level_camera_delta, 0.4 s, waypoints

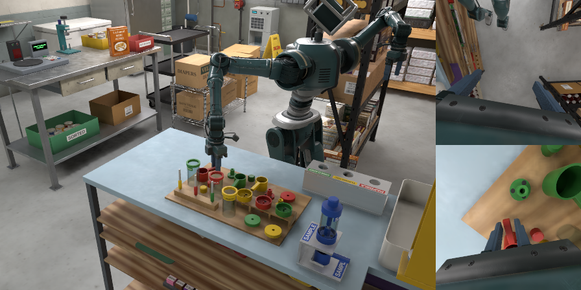R 3 812 1325, 1 100 -1, 47 -1 -88, 25. L 846 510 1707, 0 100 0, 74 0 67, 110. Base. Camera 861, 1 47 88, 100 -1 0

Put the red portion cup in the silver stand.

R500500500500500500490 L500500500 B500500500
